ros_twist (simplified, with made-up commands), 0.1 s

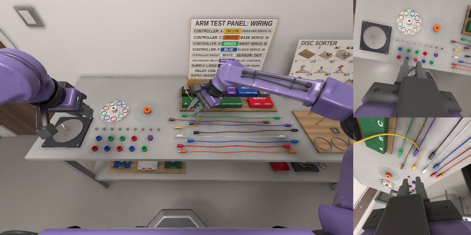R 535 -71 128, 1 49 -87, -80 -52 -30, 21. L 422 291 245, 37 0 -93, 0 -100 0, 21. Head 0 52. Camera 126 0 595, 62 0 -78, 0 -100 0

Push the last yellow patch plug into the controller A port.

right_twist: {linear: {x: -0.016, y: 0.026, z: -0.021}, angular: {x: 0.41, y: 0.44, z: -0.42}}
right_gripper: {position: 0.021}
left_twist: {linear: {x: 0.000, y: 0.000, z: 0.000}, angular: {x: 0.00, y: 0.00, z: 0.00}}
left_gripper: {position: 0.021}
head: {pan: 0.00, tilt: 0.00}
